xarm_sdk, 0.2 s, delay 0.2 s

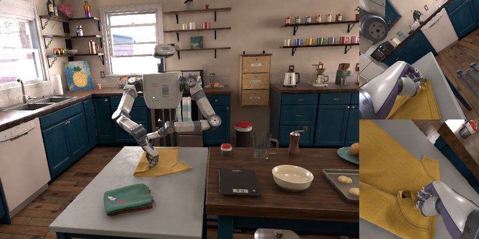R 594 1 828, 2 -26 -97, -7 96 -26, 0, tips 16 51 119, 22 62 126, 3 55 125, -13 51 122, -27 54 109. L 301 -83 825, 2 -34 -94, -7 94 -35, 0, tips 13 -51 119, 23 -58 126, 3 -60 126, -13 -51 122, -28 -53 109. Base. Camera 1918 366 1481, -96 -12 -27, -12 99 -4
right.set_servo_cartesian([594.2, 1.2, 828.5, -165.1, 0.2, -175.7])
right.set_gripper_position(0)
right.move_thumb(16.3, 51.1, 118.9)
right.move_index(21.7, 62.0, 126.5)
right.move_middle(3.0, 55.3, 124.6)
right.move_ring(-12.7, 51.2, 122.0)
right.move_little(-27.2, 53.5, 109.4)
left.set_servo_cartesian([300.6, -83.0, 825.4, -159.8, -0.1, -175.8])
left.set_gripper_position(0)
left.move_thumb(13.0, -51.2, 119.0)
left.move_index(23.5, -57.6, 125.6)
left.move_middle(3.1, -59.8, 126.3)
left.move_ring(-12.5, -51.2, 122.0)
left.move_little(-27.6, -53.1, 109.3)
base.move(0.0, 0.0, 0.0)

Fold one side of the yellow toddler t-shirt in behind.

right.set_servo_cartesian([593.9, 0.1, 828.3, -169.6, 0.2, -175.6])
right.move_thumb(20.3, 77.0, 102.0)
right.move_index(19.8, 33.8, 114.0)
right.move_middle(5.1, 45.8, 119.5)
right.move_ring(-12.7, 52.0, 122.0)
right.move_little(-27.1, 53.5, 109.4)
left.set_servo_cartesian([301.7, -88.9, 826.5, -164.6, 0.0, -175.8])
left.move_thumb(20.6, -77.7, 101.8)
left.move_index(19.0, -33.0, 113.6)
left.move_middle(4.6, -44.6, 119.0)
left.move_ring(-12.4, -51.4, 121.7)
left.move_little(-27.5, -53.1, 109.3)
